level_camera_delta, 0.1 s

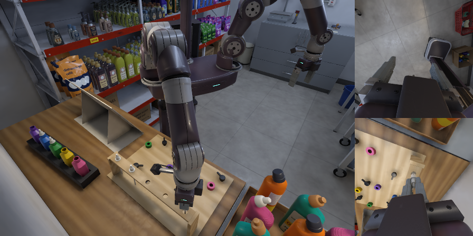R 27 581 294, 0 100 0, -14 0 -99, 13. L 613 467 856, 0 100 0, -93 0 -37, 94. Base. Camera 762, 0 64 77, 100 -1 0

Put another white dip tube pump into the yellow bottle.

R500446501501500500487 L500500500 B500500500
